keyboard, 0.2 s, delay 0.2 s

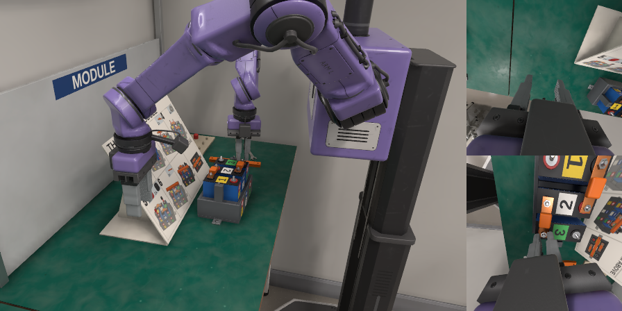R 42 498 1026, -1 100 0, -100 0 -5, 13. L -177 422 640, 0 100 0, 18 0 98, 46. Base. Camera 1435, 1 44 90, 100 -3 0

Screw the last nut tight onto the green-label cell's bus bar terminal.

R> a1 q2
